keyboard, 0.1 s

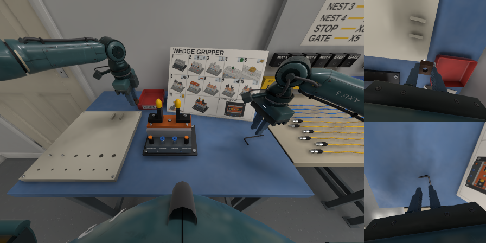R 273 324 307, 0 100 1, -19 -1 98, 18. L -217 302 463, 1 99 14, 5 -14 99, 29. Base. Head 0 43. Camera 1245, 0 68 73, 100 0 0

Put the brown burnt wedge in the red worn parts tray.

L> d11 f1 w24 i1 x29
